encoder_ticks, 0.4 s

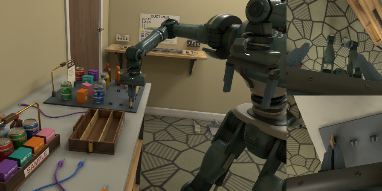R joints 85 89 -105 114 -98 72 -27, 339 -429 871, 0 0 -100, 80 -60 0, 3. L joints 107 46 -83 127 -69 97 -97, 321 145 1092, 0 0 -100, 0 -100 0, 110. Torso joints 409. Base. Camera 868 539 1304, -49 -80 -35, -86 50 6
3017,3055,850,3341,928,2865,1742,3,3268,2571,1098,3496,1265,3156,950,110,409,0,0,2048

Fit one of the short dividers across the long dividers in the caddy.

3058,3005,917,3355,969,2968,1668,0,3268,2571,1098,3495,1265,3156,949,110,409,0,0,2048
